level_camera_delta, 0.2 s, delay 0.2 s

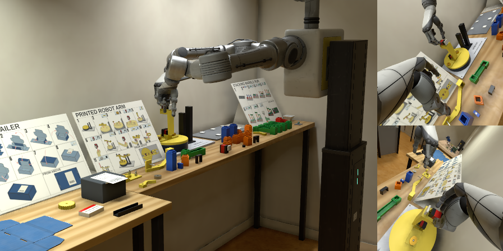R -113 361 2372, 2 100 -2, -61 0 -79, 28, tips 15 28 134, 26 73 135, 7 73 135, -11 44 70. L -84 361 2114, 0 100 0, 45 0 -89, 61, tips 10 2 134, 16 -103 135, 7 -47 81, -11 -43 71. Base. Camera 604, 0 20 98, 100 0 0

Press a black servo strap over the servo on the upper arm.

R565470528501524501499t500500500i500499500m500500500r500500500 L545558516500543500477t503483500i500516500m500500500r500499500 B500500500
